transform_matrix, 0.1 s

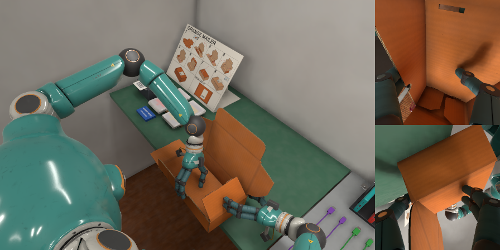R 484 -206 88, -16 94 -32, -91 -2 41, 97, tips 0 -58 145, 12 55 147, -12 57 147. L 405 -64 34, -29 -37 -88, 94 5 -33, 81, tips 0 44 144, 12 -52 146, -12 -54 146. Base. Camera 84 -443 840, 43 57 -70, 81 -59 2
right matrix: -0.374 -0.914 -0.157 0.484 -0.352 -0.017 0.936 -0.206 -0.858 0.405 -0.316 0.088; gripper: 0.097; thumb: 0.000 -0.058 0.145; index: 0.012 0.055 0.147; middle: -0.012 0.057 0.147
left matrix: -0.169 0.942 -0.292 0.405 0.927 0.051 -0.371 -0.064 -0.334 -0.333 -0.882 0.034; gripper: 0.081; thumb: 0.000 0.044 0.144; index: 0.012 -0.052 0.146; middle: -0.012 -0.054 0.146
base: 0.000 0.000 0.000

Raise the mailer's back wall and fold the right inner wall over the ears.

right matrix: -0.371 -0.915 -0.155 0.483 -0.351 -0.016 0.936 -0.204 -0.859 0.402 -0.316 0.086; gripper: 0.082; thumb: 0.000 -0.052 0.146; index: 0.012 0.055 0.148; middle: -0.012 0.056 0.146
left matrix: -0.180 0.929 -0.322 0.402 0.930 0.054 -0.364 -0.064 -0.320 -0.365 -0.874 0.023; gripper: 0.084; thumb: 0.000 0.050 0.145; index: 0.012 -0.051 0.146; middle: -0.012 -0.052 0.147
